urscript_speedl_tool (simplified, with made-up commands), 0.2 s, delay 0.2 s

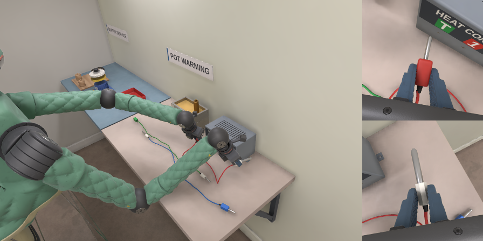R 173 854 829, 43 89 17, 36 0 -93, 17. L 1 913 1087, 27 91 32, 80 -2 -60, 20. Camera 1967, -6 58 81, 99 10 0

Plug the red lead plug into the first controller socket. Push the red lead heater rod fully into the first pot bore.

right: speedl(in_tool([-0.004, 0.001, -0.053, 0.19, 0.00, -0.38]), a=5)
right: rq_move(255)
left: speedl(in_tool([-0.010, 0.092, 0.088, -0.15, -0.03, 0.44]), a=5)
left: rq_move(255)
